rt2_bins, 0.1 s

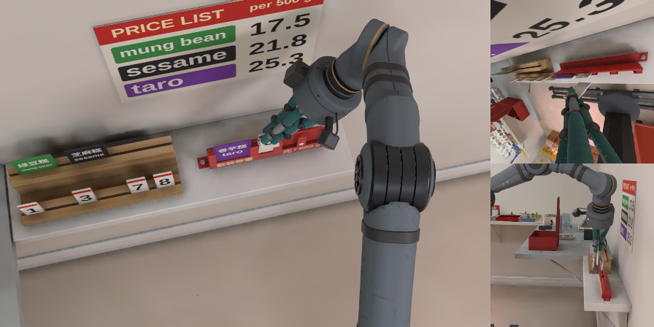R 680 -5 159, 5 53 -85, 43 -78 -46, 8. Base. Camera 247 193 1300, 33 -11 -94, -31 -95 1

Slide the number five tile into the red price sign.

0 130 119 127 128 128 128 254 128 128 128
